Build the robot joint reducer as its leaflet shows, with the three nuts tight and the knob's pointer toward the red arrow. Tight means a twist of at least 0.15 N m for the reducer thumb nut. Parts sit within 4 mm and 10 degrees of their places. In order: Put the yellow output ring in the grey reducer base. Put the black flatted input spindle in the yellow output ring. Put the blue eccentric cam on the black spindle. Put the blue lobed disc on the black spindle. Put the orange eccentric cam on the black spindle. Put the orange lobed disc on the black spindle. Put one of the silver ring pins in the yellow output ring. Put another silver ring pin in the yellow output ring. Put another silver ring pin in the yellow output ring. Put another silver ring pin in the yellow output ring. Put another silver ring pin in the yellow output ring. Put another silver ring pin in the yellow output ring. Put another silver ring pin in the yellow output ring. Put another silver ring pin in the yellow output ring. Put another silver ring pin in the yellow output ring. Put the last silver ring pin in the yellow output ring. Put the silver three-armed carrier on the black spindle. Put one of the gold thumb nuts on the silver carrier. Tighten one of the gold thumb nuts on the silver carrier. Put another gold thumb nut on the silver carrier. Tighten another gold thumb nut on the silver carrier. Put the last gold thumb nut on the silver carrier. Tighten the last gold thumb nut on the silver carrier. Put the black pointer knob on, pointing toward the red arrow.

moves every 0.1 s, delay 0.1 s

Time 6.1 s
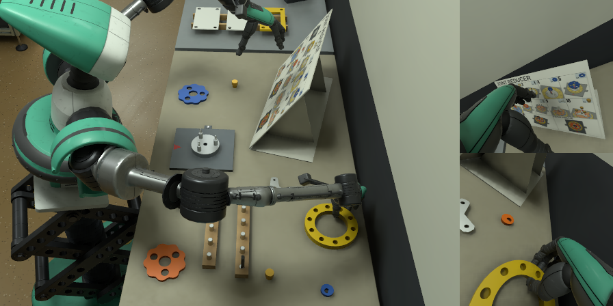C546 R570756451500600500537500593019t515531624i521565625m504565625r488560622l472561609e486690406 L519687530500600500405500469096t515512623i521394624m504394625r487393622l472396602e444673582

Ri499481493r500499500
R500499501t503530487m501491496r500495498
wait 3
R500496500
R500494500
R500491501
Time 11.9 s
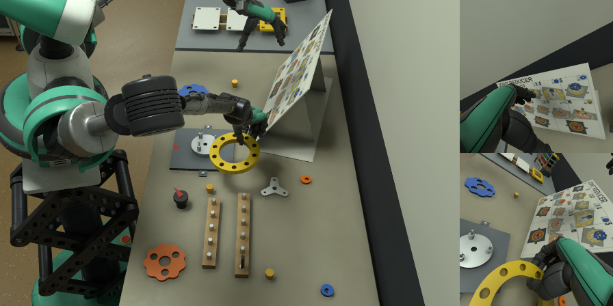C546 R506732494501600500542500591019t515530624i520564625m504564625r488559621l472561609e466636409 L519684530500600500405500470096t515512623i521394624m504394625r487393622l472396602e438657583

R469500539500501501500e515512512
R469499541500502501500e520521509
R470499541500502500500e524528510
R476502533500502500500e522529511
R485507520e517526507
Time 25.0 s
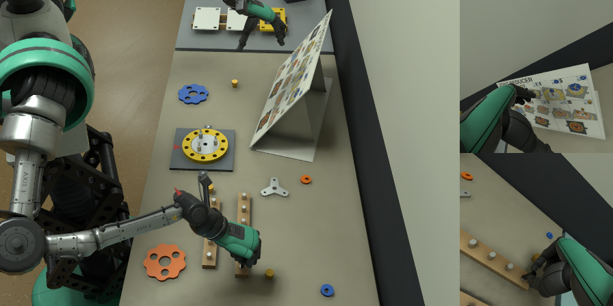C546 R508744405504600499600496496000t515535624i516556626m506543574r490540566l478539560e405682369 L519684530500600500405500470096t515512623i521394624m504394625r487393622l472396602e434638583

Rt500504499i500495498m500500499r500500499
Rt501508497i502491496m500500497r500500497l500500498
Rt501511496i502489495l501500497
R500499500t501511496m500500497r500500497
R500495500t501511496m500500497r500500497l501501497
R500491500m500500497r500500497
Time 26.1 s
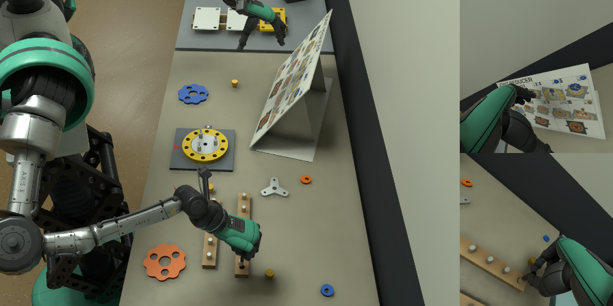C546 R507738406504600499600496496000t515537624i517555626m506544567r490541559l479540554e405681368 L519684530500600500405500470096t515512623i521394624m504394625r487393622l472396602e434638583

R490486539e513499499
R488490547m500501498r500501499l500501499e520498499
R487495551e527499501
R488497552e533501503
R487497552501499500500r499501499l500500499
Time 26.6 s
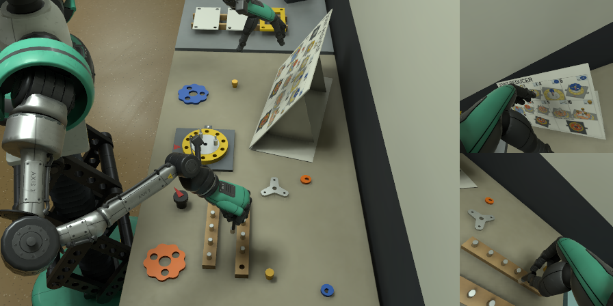C546 R501733430504600499600496496000t515536624i517555626m506545563r490542556l478542551e417681369 L519684530500600500405500470096t515512623i521394624m504394625r487393622l472396602e434638583

R486498552
R486498552
R486497552
R486497553
R486497553
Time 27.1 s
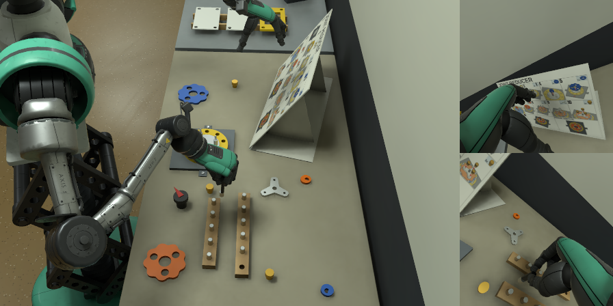C546 R494732457504600499600496496000t515536624i517555626m506545563r489543556l478542551e429699385 L519684530500600500405500470096t515512623i521394624m504394625r487393622l472396602e434638583

R486497552
R486497552501499500500
R486497551
R486497551e514516549
R486498551
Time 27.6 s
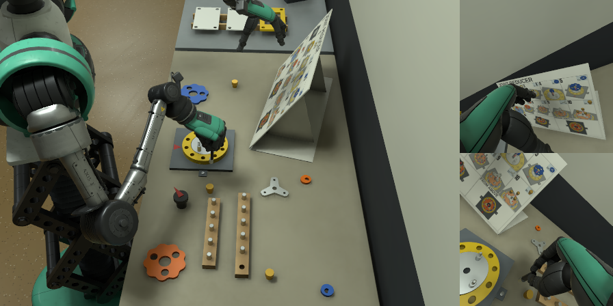C546 R486731485504600500600496496000t515536624i517555626m506545563r489543556l478542551e437713411 L519684530500600500405500470096t515512623i521394624m504394625r487393622l472396602e434638583

R486501549
R487504544500499500500
R491509530
R495513515t502511496
R498510504
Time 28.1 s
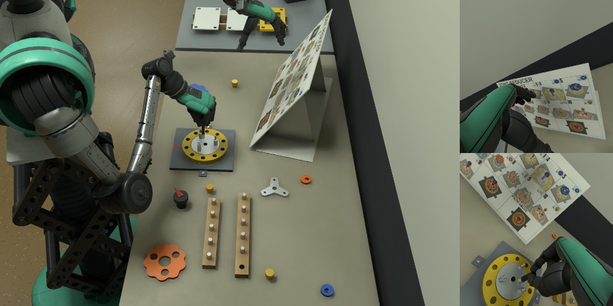C546 R481734506504600499600496497000t515536624i517555626m506545563r489543556l478542551e438717429 L519684531500600500405500470096t515512623i521394624m504394625r487393622l472396602e434638583

hold
hold
hold
R502506500500501497500
R503511500499502494500
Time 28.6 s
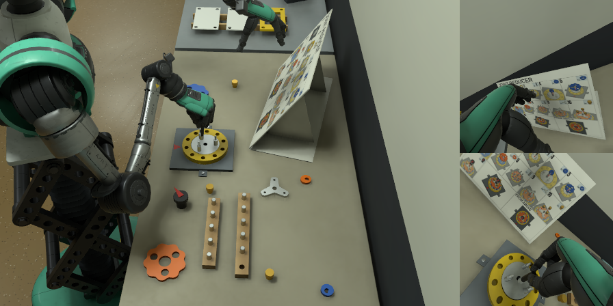C546 R481736507504600500600496497000t515537624i517555626m506545563r489543556l478542551e438717428 L519684530500600500405500470096t515512623i521394624m504394625r487393622l472396602e434638583

R502510499499502495500
R501505499
R502503498
R502503498
R501503499
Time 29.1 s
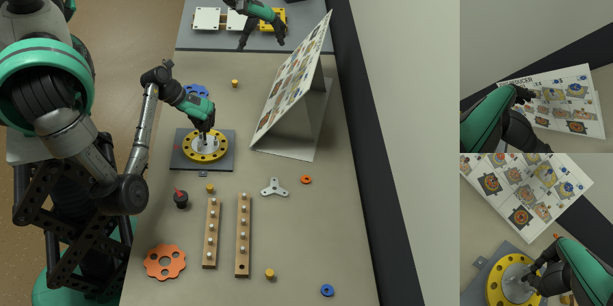C546 R482740506509600499599491495000t515537624i517555626m506545563r489543556l478542551e437717427 L519684530500600500405500470096t515512623i521394624m504394625r487393622l472396602e434638583

R500502500
hold
hold
hold
R499506500e502499498
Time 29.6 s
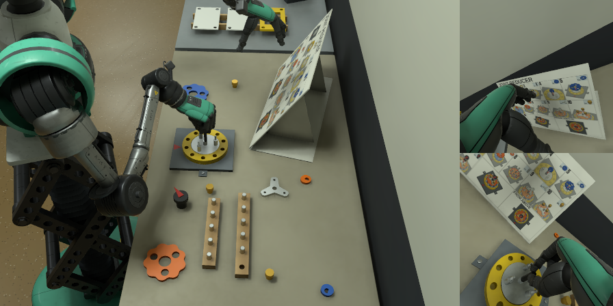C546 R482741506509600499599491495000t515537624i517555626m506545563r489543556l478542551e437717427 L519684530500600500405500470096t515512623i521394624m504394625r487393622l472396602e434638583

R499511500t502508498i501491497
R500508500t500503499i500497499
Rt500499500i500501500
R500500500t500499500
Rt500499500i500502500
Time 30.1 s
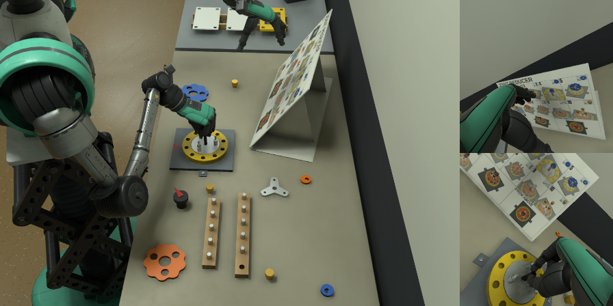C546 R482744506509600499599491495000t515535624i516556626m506545563r489543556l478542551e437717426 L519684530500600500405500470096t515512623i521394624m504394625r487393622l472396602e434638583

R500500500t500498500i500502500
Rt500494500i499507500m500500502r500499501l500499501
Rt500495500m500499505r501497503
Rt500498500m500499504r500498506l501498505
Rm500498505l501499504
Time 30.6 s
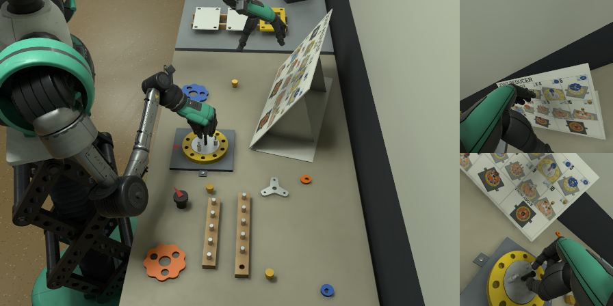C546 R482744506509600499599491495008t515530624i516563626m506544567r490540559l478540553e437717426 L519684530500600500405500470096t515512623i521394624m504394625r487393622l472396602e434638583

Ri499500499m500498504r500500503
Rm500499504r500500502l501500504
R500499500r500500502l501499504
R500495500m500500502r500500502
R500490500m500501502r500500502
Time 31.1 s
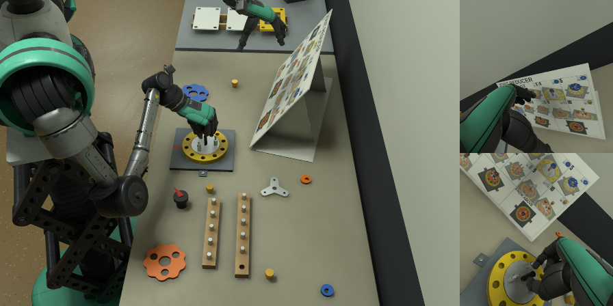C546 R482744506509600499599491495007t515530624i515563625m507542572r490540563l479539558e437717426 L519684530500600500405500470096t515512623i521394624m504394625r487393622l472396602e434638583

R500488500r500500502
R500489500r500500502
R500493500m500501501
hold
hold
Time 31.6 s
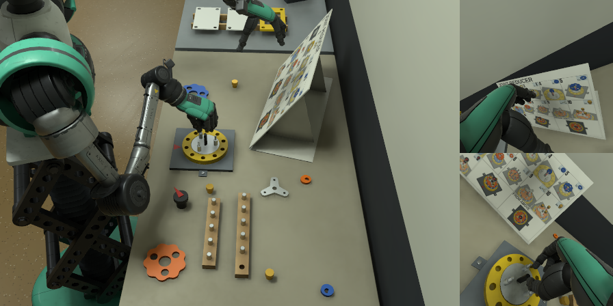C546 R482739506509600499599491495008t515530624i515563625m507544574r490540566l479539559e438717427 L519684530500600500405500470096t515512623i521394624m504394625r487393622l472396602e434638583

hold
Rt500499501i500502501
Rt500490502i499513502
Rt500475502i499525502
Rt500465499i499532499
Rt500468497i501529497
Rt500480496i501518496
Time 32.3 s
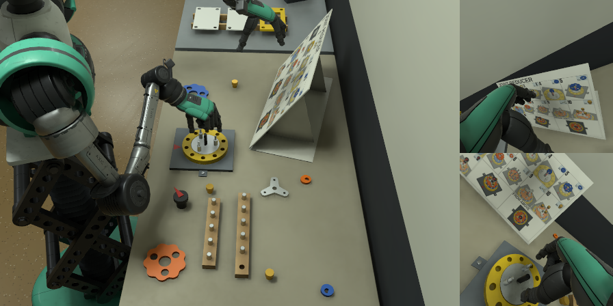C546 R482739506509600499599491495058t515497625i514597626m507544574r490540566l479539559e438717427 L519684530500600500405500470096t515512623i521394624m504394625r487393622l472396602e434638583

Rt500491498
hold
hold
R504498493500501500500t500506502i500494502
R510498484500502500500t500511501i500486502
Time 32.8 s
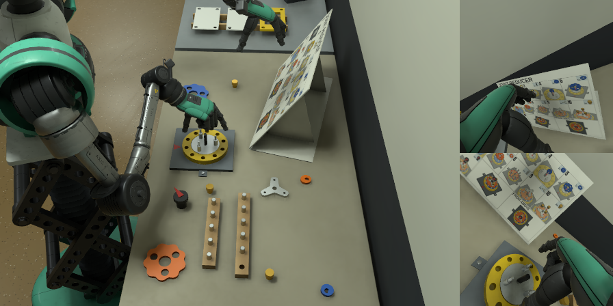C546 R483739505509600499599490494070t515489623i515604624m507544574r490540566l479539559e438717426 L519684530500600500405500470096t515512623i521394624m504394625r487393622l472396602e434638583

R518501471500505501500t500511501i500483497
R524504461501507501500t500510499i500488494e500493471
R527505455501508501500t500509495i500490487e500491467
R528505453500509501500t500511489i501489486e499490468
R528506453500509501500t501512483i502489489
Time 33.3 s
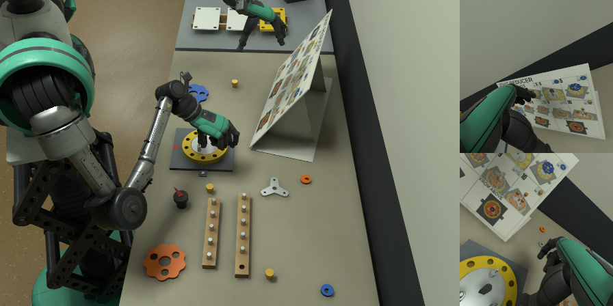C546 R495740484507600499598492482039t515508620i515580613m507544574r490540566l479539559e437713412 L519684530500600500405500470096t515512623i521394624m504394625r487393622l472396602e434638583

R529505454500508501500t501510487i501492495
R529505453500508501500t501510492i500498499
R529505453500509501500t500503498i500498500
R528506453500509501500t500504499e499487478
R528506453500509500500t500500499i501497499m500500499r500500499e500487479
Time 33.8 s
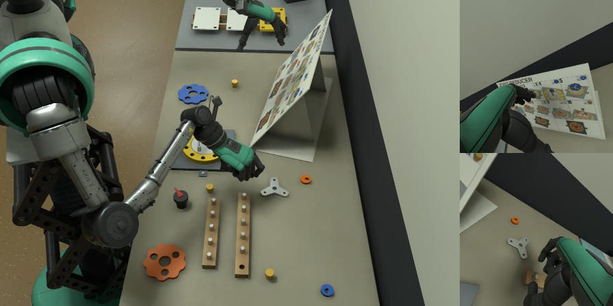C546 R509743462505600499595495468024t516519607i517573608m507544574r490540566l479539559e436709401 L519684530500600500405500470096t515512623i521394624m504394625r487393622l472396602e434638583

R528505453500508500500i500499500m499500500r500501500e500488482
R528505454500508501500t500499500i500499500e501489486
R528506454500509501500t500502500i500497499m500500499r500500499l500501499e502490489
R528508454500509501500t500501500i500501500m501500500r500499500l500501500
R528509454500508501500t500501500i500499500
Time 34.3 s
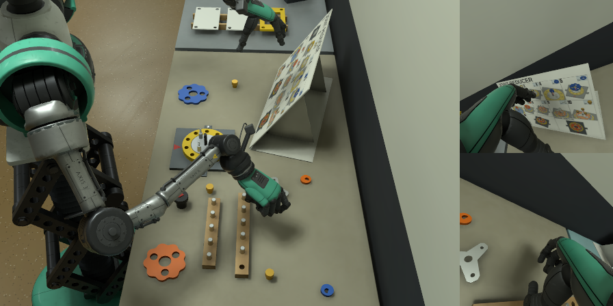C546 R524746437503600499588496453021t516521606i517570607m506544574r490540565l479539559e436702392 L519684530500600500405500470096t515512623i521394624m504394625r487393622l472396602e434638583

R528508454500508500500t500501501i500502501m500500501r500500501l500500501
R528508454500508500500
R528509454500508501500
R528509454500509501500
R528509455500509500500e515494505
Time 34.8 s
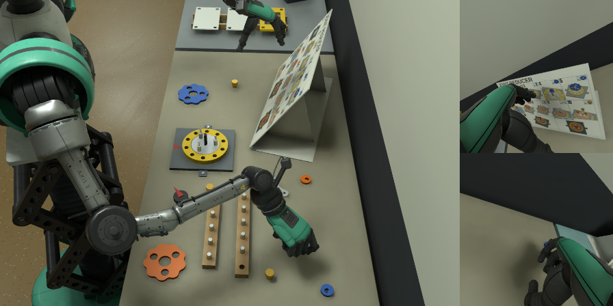C546 R539750411501600499580499440020t516522607i517572608m506544574r490540566l478539560e440699391 L519684530500600500405500470096t515512623i521394624m504394625r487393622l472396602e434638583

R527508456500508500500
R525508459500507500500
R519508469500506500500
R513507480499504500500
R506504491
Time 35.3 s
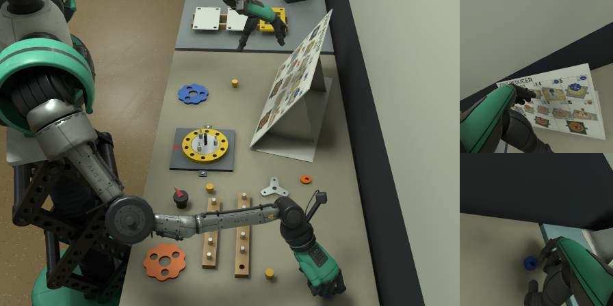C546 R552755390500600501571501429020t516522607i517572608m506544574r490540566l478539560e450696396 L519684530500600500405500470096t515512623i521394624m504394625r487393622l472396602e434638583

R502501498
hold
hold
R505505501500497500500
R510510501500495500500
R509513500
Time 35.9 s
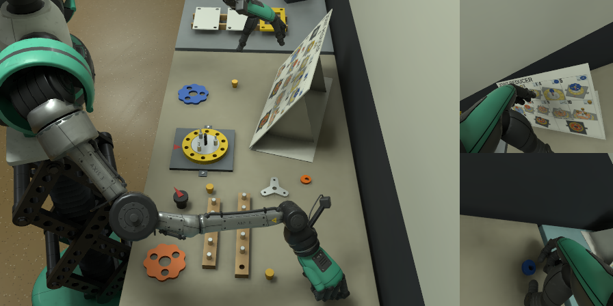C546 R554757389500600500573500431020t516522607i517572608m506544574r490540566l478539560e452696399 L519684530500600500405500470096t515512623i521394624m504394625r487393622l472396602e434638583

R504513500
R500508500
R499503501t500500499
R499502501500499500500
hold
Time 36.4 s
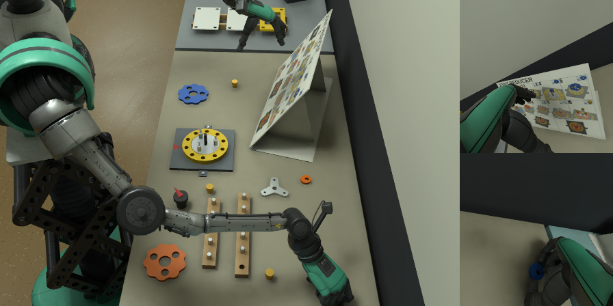C546 R556761389500600500574500433020t516522606i517572607m506544574r490540566l478539560e454696401 L519684530500600500405500470096t515512623i521394624m504394625r487393622l472396602e434638583

Ri499500501
Rt501502501i500498501
R499501500t501504501i501496501
R499500500t501504500i501495500
Rt500503500i500495501
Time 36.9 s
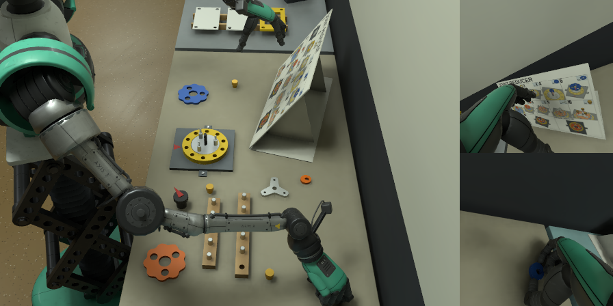C546 R556761389500600500574500433015t517525607i518568607m506544574r490540566l478539560e453696400 L519684530500600500405500470096t515512623i521394624m504394625r487393622l472396602e434639583

Rt499498499i499500500
Rt500499499i500499500m500500498r500500498l501500499
Rt500501499m500500497l501500498
Ri500498500r500500497
Rm500500498r500501498l500500498
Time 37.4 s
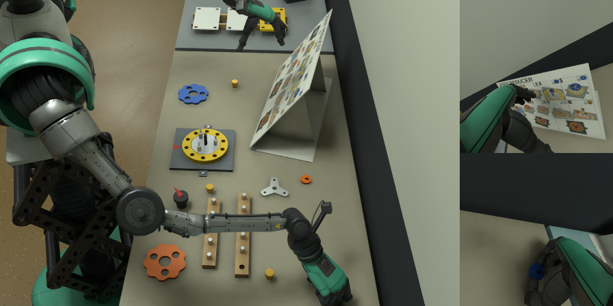C546 R556761389500600500574500433015t517525606i517567607m506544571r490540563l479539557e453696400 L519684530500600500405500470096t515512623i521394624m504394625r487393622l472396602e434638583

hold
hold
hold
R500500500
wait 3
R500499500
R500497500
R500495500
R500493500
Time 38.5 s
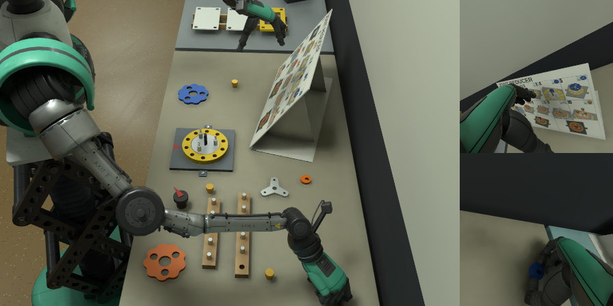C546 R556760389500600500574500433015t517525606i517567608m506544571r490541563l479539557e453696400 L519684530500600500405500470096t515512623i521394624m504394625r487393622l472396602e434638583

R500493500
R499492501500499500500
R495493507500494500500
R490494514500488500500
R484495525500479500500
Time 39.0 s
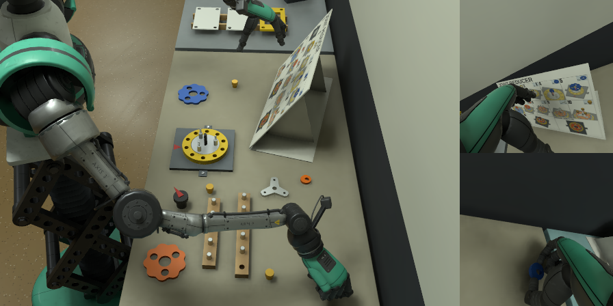C546 R555757391500600499578500438015t517525606i517567608m506544571r490541563l479539557e450696396 L519684530500600500405500470096t515512623i521394624m504394625r487393622l472396602e434638583

R479494534501471500500
R475494540501467501500e477490472
R474493541501466501500
R474493541501466501500
R474493542501465500500
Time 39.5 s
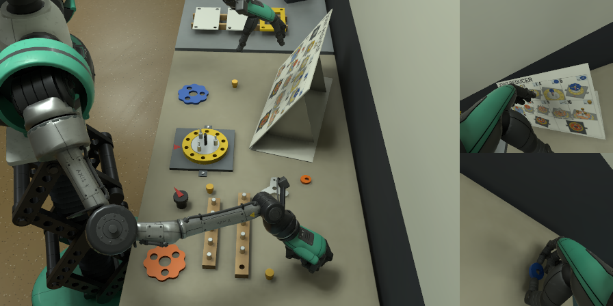C546 R543753411500600499599500488015t517525606i517567608m506544571r490541563l479539557e439692383 L519684530500600500405500470096t515512623i521394624m504394625r487393622l472396602e434639583

R474493542502465500500
R474493542502465501500
R475493542501465501500
R476493542501465500500
R476492542501465500500
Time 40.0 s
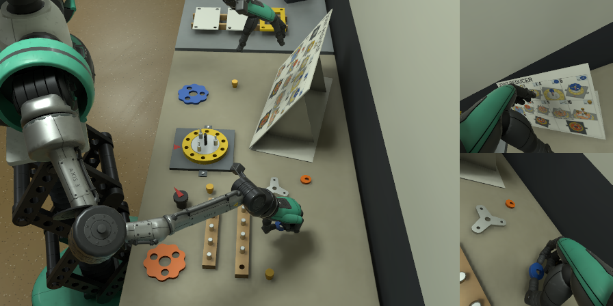C546 R529750434500600499586500551015t517525606i517567608m506544571r490541563l479539557e438686378 L519684530500600500405500470096t515512623i521394624m504394625r487393622l472396602e434639583

R475492542501465501500
R475492542501465501500
R475493543501465501500
R475493543501465501500
R475492543501465500500
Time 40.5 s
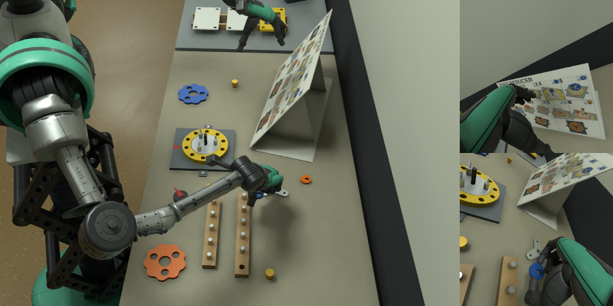C546 R516747456500600499539501592015t517525606i517567608m506544571r490541563l479539557e444689384 L519684530500600500405500470096t515512623i521394624m504394625r487393622l472396602e434638583

R475492543501465500500
R475492543501465501500
R476492543501465501500
R475492543501465500500
R475493542500465500500
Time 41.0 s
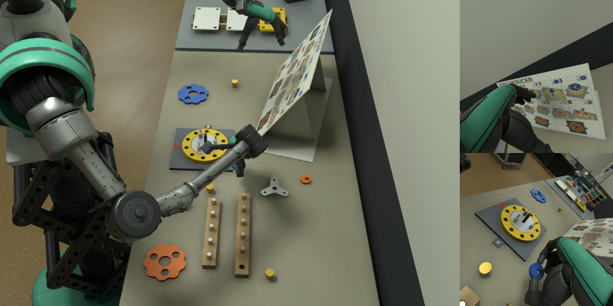C546 R504744476500600500481500598015t517525606i517567608m506544571r490541563l479539557e452694396 L519684530500600500405500470096t515512623i521394624m504394625r487393622l472396602e434638583

R475493542500465500500
R475492542500466501500
R475492541500466501500
R475493540500467500500
R477494538500469500500
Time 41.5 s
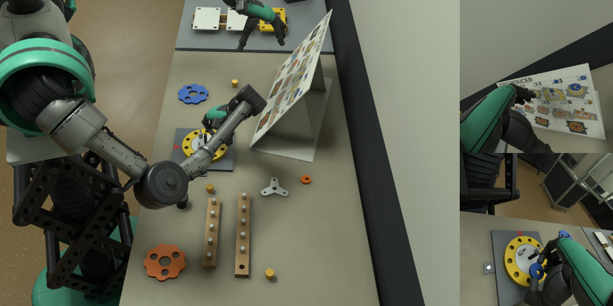C546 R489740501500600500421500561015t517525606i517567608m506544571r490541563l479539557e464696425 L519684530500600500405500470096t515512623i521394624m504394625r487393622l472396602e434638583

R484501527500478500500
R491507514500489500500
R496507504500496500500
hold
hold
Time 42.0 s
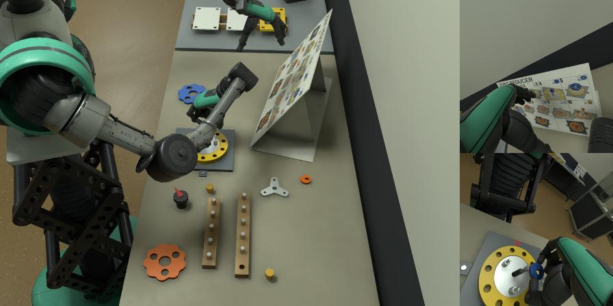C546 R483741511500600499407500537015t517525606i517567608m506544571r490541563l479539557e466696435 L519684530500600500405500470096t515512623i521394624m504394625r487393622l472396602e434639583

hold
R499502495500500501500
R499505489500499502500
R499507485500498502500
R498506486500498502500
